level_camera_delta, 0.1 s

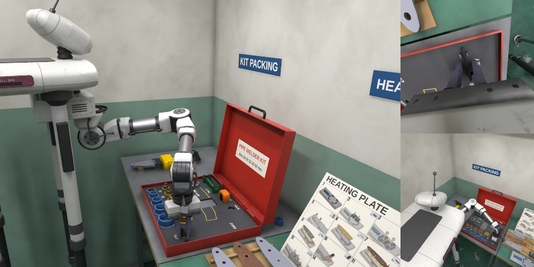R -51 635 895, 1 100 0, -94 1 -35, 24. Base. Camera 676, 0 30 95, 100 -1 0

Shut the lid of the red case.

R501482501500500499500 B500500500
